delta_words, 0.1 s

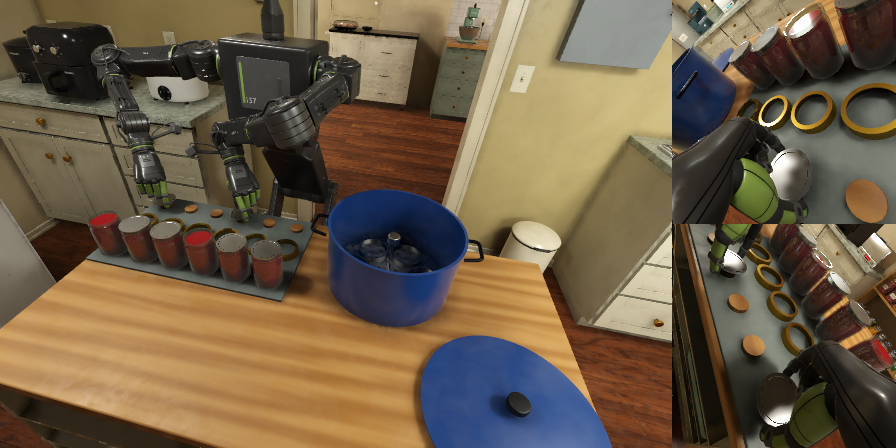R -487 560 834, 1 100 1, 49 0 -87, 42, tips 15 8 125, 15 85 125, 6 43 72, -10 41 64, -21 39 58. L -245 559 780, 2 100 -1, -49 2 87, 42, tips 15 -7 125, 15 -85 125, 6 -44 71, -10 -40 64, -22 -40 58. Base. Camera 596, 3 60 80, 100 -5 0

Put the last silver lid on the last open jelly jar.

R left 4 up 37 near 15 tipaway 0 close 2t500501500i500498500m500500500r500500500l500500501 L left 4 up 37 near 15 close 2t500499500i500501500m500500500r500500500l500500501 B500500500
